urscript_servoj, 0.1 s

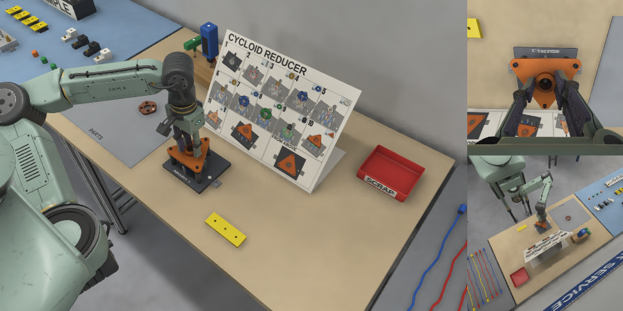R joints -77 111 72 118 -117 -95 -46, 607 81 92, 0 0 -100, -1 100 0, 34. Torso joints 584. Base. Camera 198 -431 831, 48 42 -77, 64 -76 -2
servoj([-1.3401, 1.9456, 1.2575, 2.0561, -2.0480, -1.6525, -0.8022])
rq_move(182)
set_torso([0.584])
set_base([0.000, 0.000, 0.0000])

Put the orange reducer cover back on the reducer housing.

servoj([-1.3402, 1.9451, 1.2577, 2.0568, -2.0471, -1.6522, -0.8028])
rq_move(254)
set_base([0.000, 0.000, 0.0002])
